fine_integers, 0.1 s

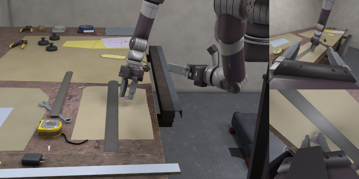R 521 -10 46, 22 30 -93, 81 -59 0, 33. L 327 173 239, 65 -75 -7, -75 -63 -21, 94. Camera 525 1355 658, -3 -92 -39, -100 2 1
52126,-951,4612,-26059,-13267,-5018,3317,32745,17297,23923,17460,-10376,17940,9400

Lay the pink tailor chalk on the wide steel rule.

55986,2175,4512,-26059,-13260,-5112,3080,32704,17275,23933,17446,-10394,17954,9400
